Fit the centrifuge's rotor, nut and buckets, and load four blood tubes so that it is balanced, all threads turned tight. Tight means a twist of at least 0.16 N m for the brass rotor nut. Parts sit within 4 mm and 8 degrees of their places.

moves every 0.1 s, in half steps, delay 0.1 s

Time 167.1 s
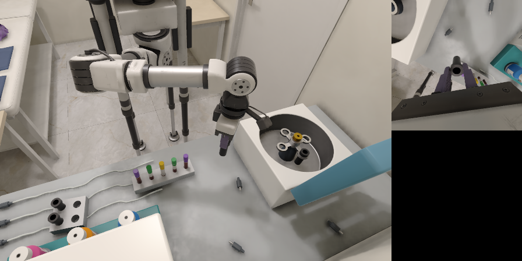C550 R526629352499600500461500408028e438582366

R607500533
R607498533e604520481
R607498535e606526485
R607502535e606514497
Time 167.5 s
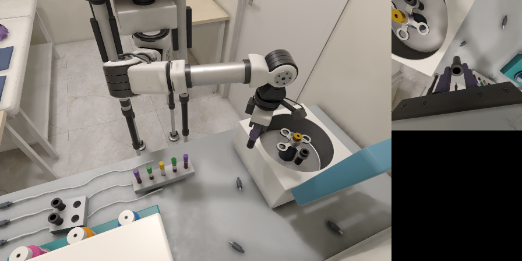C550 R549629359500600500460500408028e460585363

R607500535
R607500535
R607500533
R607500533500502498500
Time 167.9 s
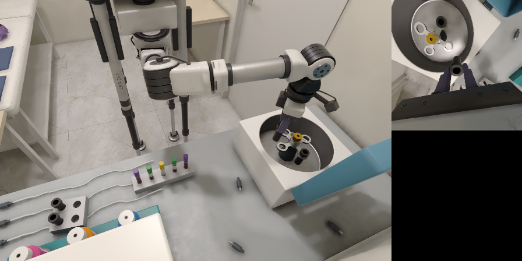C550 R569629366499600500461500408028e478585365

R607498533
R605500533
R597504531
R575518524
